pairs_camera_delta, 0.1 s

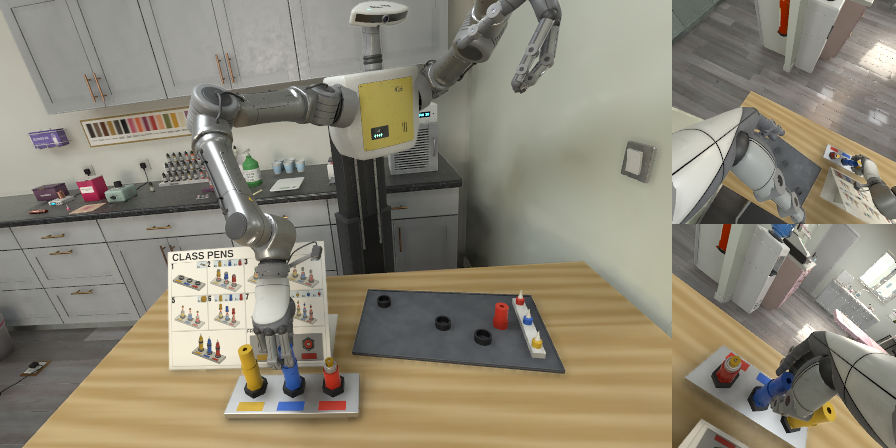R -96 250 659, 11 91 40, -7 41 -91, 30, tips 15 28 134, 26 74 136, 6 73 135, -11 43 71. L 250 -266 542, -58 69 44, -59 -72 36, 104, tips 9 10 133, 25 -112 135, 6 -113 135, -11 -113 131. Base. Camera 593, -12 -91 -40

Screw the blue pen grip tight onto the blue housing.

R: position x=+1 y=+0 z=-3 rotation rx=-1.2 ry=-10.2 rz=-5.3 grip=-1 thumb thumb_x=+0 thumb_y=+0 thumb_z=+0 index index_x=+0 index_y=+0 index_z=+0 middle middle_x=+0 middle_y=+0 middle_z=+0 ring ring_x=+0 ring_y=+0 ring_z=+0 | L: position x=+1 y=+1 z=-1 | base forward=+0 left=+0 turn_left=+0.0
